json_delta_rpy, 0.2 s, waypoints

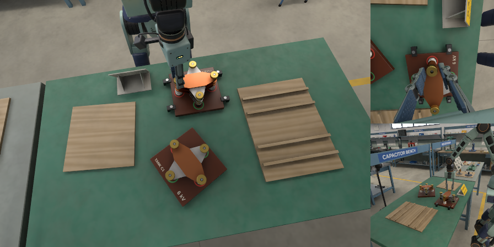R 431 50 113, 1 0 -100, -98 -19 -1, 37. Base. Camera 766 32 602, -33 3 -94, 17 98 -3

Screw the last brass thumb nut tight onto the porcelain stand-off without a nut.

{"arm": {"position": {"x": 0.1, "y": 0.0, "z": 0.2}, "rotation": {"roll": -0.2, "pitch": 0.2, "yaw": 29.1}}, "base": {"forward": 0.0, "left": 0.2, "turn_left": 0.0}}
